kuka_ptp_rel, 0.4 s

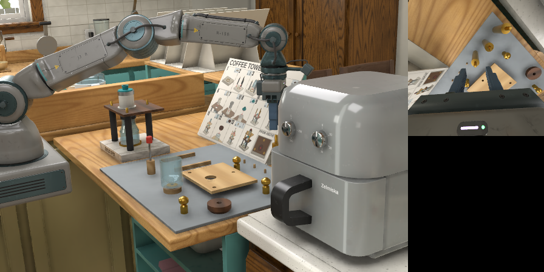R joints 21 63 -28 39 24 82 6, 668 -352 1055, 0 -1 -100, -70 -71 0, 41. Torso joints 598. Base. Camera -153 -1482 1422, 45 85 -27, 87 -48 -5

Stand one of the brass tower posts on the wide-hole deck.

PTP_REL {A1 0.43, A2 0.69, A3 0.25, A4 -1.02, A5 0.06, A6 0.37, A7 -0.11}
